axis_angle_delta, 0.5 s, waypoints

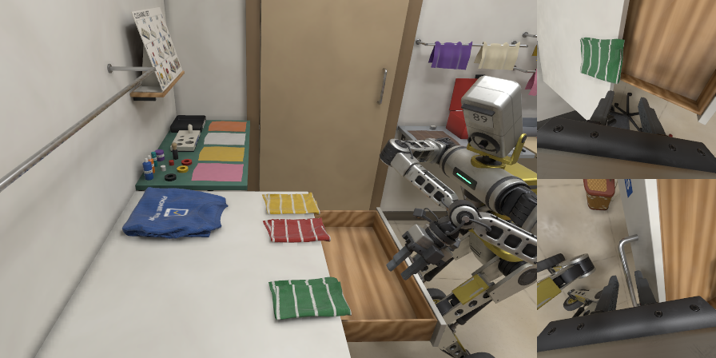R 289 136 745, 33 -4 -94, 94 -12 33, 29. L 510 325 903, 56 -7 -82, -81 11 -57, 43. Base. Camera 960 928 1526, -15 -87 -48, -99 16 2

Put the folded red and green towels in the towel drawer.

right position: 1.4 -3.4 6.9; rotation: -0.22 -0.97 -0.12 2.5; gripper: 3.7
left position: 0.6 -0.3 -0.7; rotation: -0.26 -0.97 0.00 2.7; gripper: 4.6
base: 0.0 0.0 0.0
